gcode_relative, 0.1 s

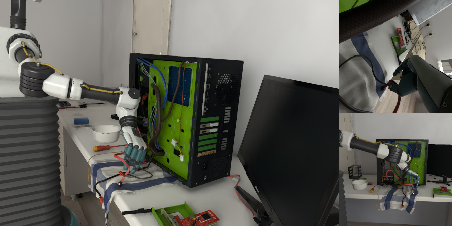R 307 -663 811, -37 -11 -92, 27 -96 0, 11, tips 15 29 124, 15 65 126, 6 44 74, -10 41 66, -22 40 59. Camera -17 -1414 1188, 52 83 -21, 85 -52 6

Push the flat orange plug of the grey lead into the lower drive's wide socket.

G91 G1 X2.2 Y1.1 Z3.6 A0.0 B0.0 C0.0 S10.5
